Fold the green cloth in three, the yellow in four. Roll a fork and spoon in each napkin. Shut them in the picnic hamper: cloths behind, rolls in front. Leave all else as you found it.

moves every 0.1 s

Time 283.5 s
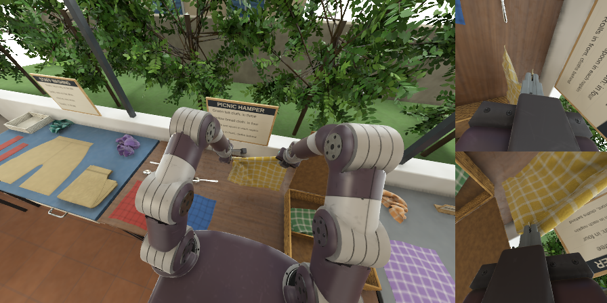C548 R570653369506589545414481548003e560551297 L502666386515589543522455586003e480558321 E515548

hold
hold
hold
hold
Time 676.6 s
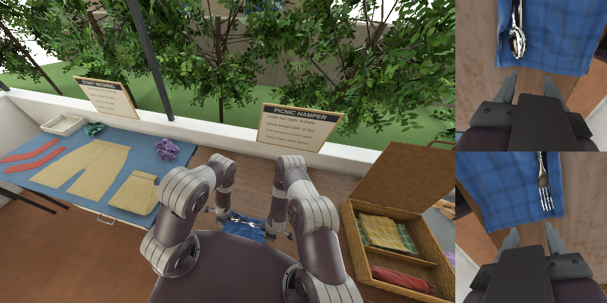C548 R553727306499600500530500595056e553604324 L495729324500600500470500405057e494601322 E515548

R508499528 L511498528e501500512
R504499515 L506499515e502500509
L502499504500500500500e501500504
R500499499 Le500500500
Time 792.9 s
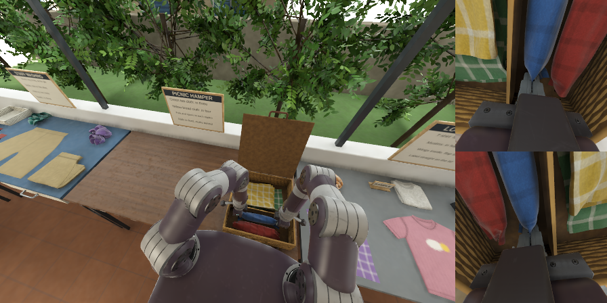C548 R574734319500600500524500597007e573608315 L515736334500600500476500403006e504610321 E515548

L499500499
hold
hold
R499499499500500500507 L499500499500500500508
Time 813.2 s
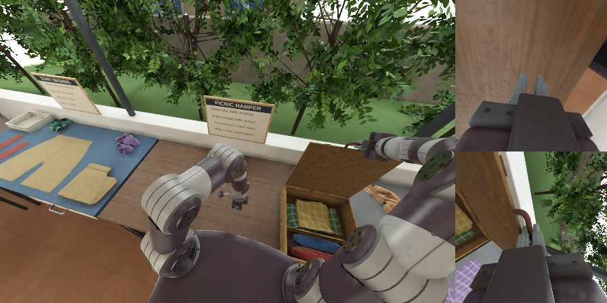C548 R636613358518566573516425564010e581543274 L513705332500600500476500403020e498582314 E515548

R492504463
R492505463500500500500
R492507463
R492508463
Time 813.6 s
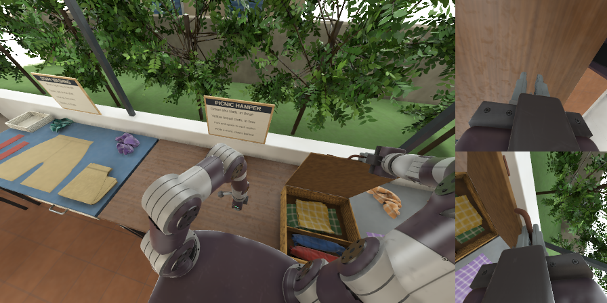C548 R632615343518565573516424563010e577540265 L513705333500600500476500403020e498582314 E515548

R493510463
R493511464
R494512465499501499500
R494514465
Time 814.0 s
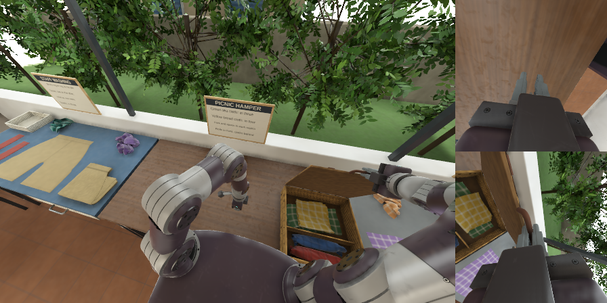C548 R628619329518565573516424564010e573538259 L514705333500600500476500403020e498582314 E515548

R494515465
R494517466
R495518467
R495519468
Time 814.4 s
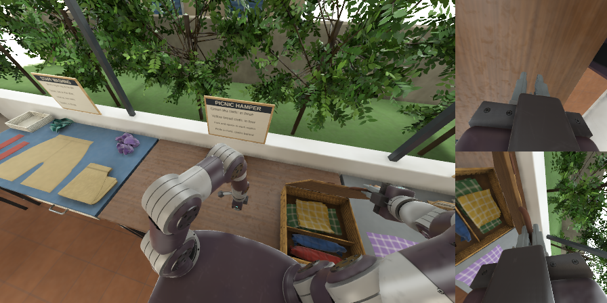C548 R625626315518565573516424564010e571538254 L514705333500600500476500403020e498582314 E515548

R496521469
R496522469500500500500
R497524470
R497525471
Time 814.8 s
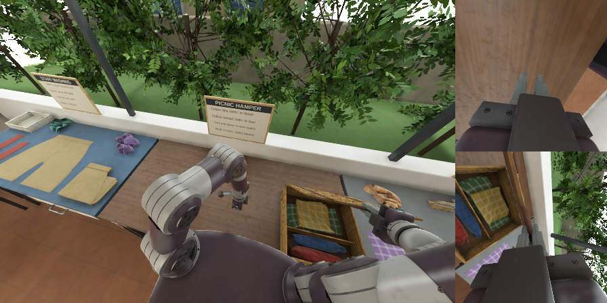C548 R622635302518565574515424563010e574541251 L514705333500600500476500403020e498582314 E515548

R497526472499501500500
R497527473
R497528475499501500500
R498530476
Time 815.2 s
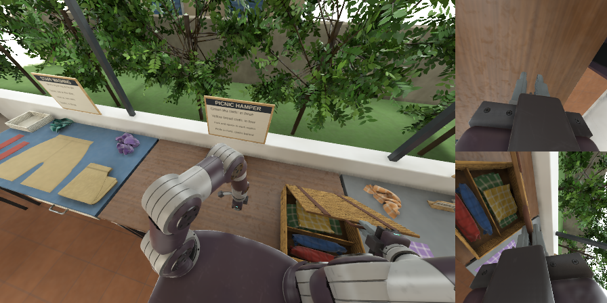C548 R619645291518565574515424563010e581545247 L514705333500600500476500403020e498582314 E515548

R498531477
R498532478
R498533480
R498533481
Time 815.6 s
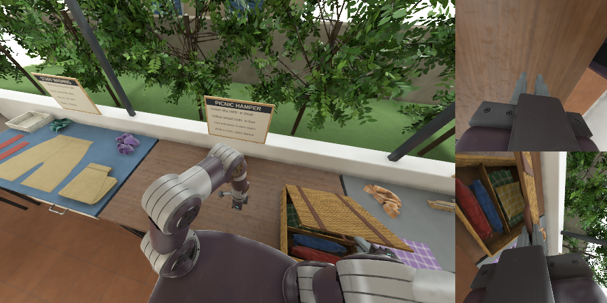C548 R617658281518564574515424563010e590554241 L514705333500600500476500403020e498582315 E515548

R498534482
R498535483
R498536485
R498536486
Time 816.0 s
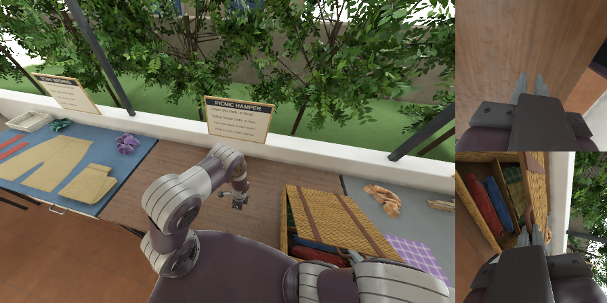C548 R615671274518564574514423563010e599566232 L514705333500600500476500403020e498582315 E515548

R498536488
R498535490
R498531492
R498526495
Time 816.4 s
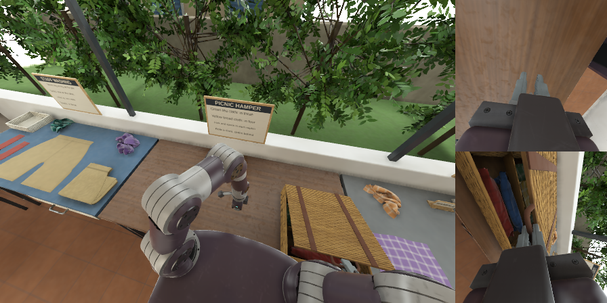C548 R614685269518564575514423563010e604579225 L513705333500600500476500403020e498582315 E515548

R499520497
R499515499
R499508501500501501500
hold
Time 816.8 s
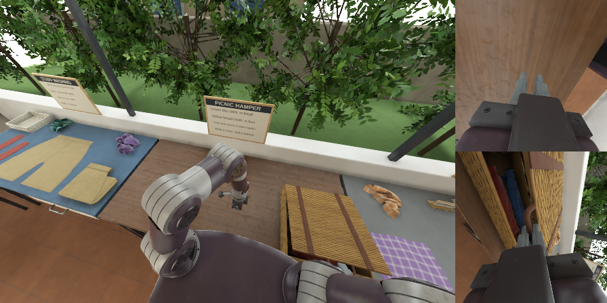C548 R613691267518564574514423563010e605586222 L513705333500600500476500403020e498582315 E515548

hold
hold
R499504501
R499509499
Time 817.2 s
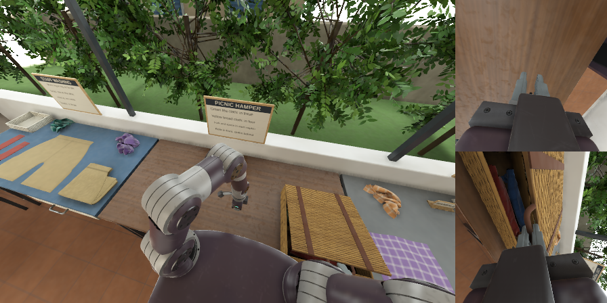C548 R613692266518564574514423563010e605586222 L513705333500600500476500403020e498582315 E515548

R498515497
R498519495
R498521495
R498522496
